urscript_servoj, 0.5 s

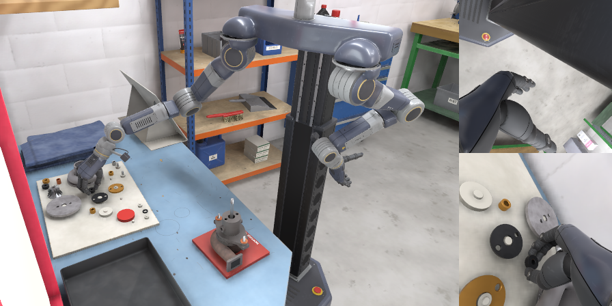R joints 67 44 -67 49 49 -37 -31, 538 -520 30, 0 -20 -98, 100 3 -1, 18, tips 15 31 124, 23 65 125, 7 62 126, -10 40 63, -21 39 57. L joints -17 -63 -17 120 0 -103 0, -147 184 130, -91 39 -14, -2 29 96, 96, tips 15 12 123, 21 -106 124, 4 -106 125, -13 -107 122, -28 -104 102. Torso joints 655. Base. Camera 1070 609 869, -66 -56 -50, -66 75 3
servoj([1.1623, 0.7755, -1.1623, 0.8560, 0.8623, -0.6503, -0.5437]) # right
rq_move(208) # right
set_thumb([0.015, 0.031, 0.124]) # right
set_index([0.023, 0.065, 0.125]) # right
set_middle([0.007, 0.062, 0.126]) # right
set_ring([-0.010, 0.040, 0.063]) # right
set_little([-0.021, 0.039, 0.057]) # right
servoj([-0.2998, -1.0938, -0.3001, 2.0933, -0.0082, -1.7988, 0.0053]) # left
rq_move(0) # left
set_thumb([0.015, 0.012, 0.123]) # left
set_index([0.021, -0.106, 0.124]) # left
set_middle([0.004, -0.106, 0.125]) # left
set_ring([-0.013, -0.107, 0.122]) # left
set_little([-0.028, -0.104, 0.102]) # left
set_torso([0.655])
set_base([0.000, 0.000, 0.0000])

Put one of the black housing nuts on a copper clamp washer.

servoj([1.2537, 0.8611, -1.1603, 1.1256, 0.8074, -0.8955, -0.3936]) # right
rq_move(247) # right
set_thumb([0.016, 0.044, 0.121]) # right
set_index([0.023, 0.060, 0.124]) # right
set_middle([0.006, 0.056, 0.123]) # right
set_ring([-0.009, 0.040, 0.058]) # right
set_little([-0.020, 0.039, 0.053]) # right
set_base([0.000, 0.000, 0.0001])
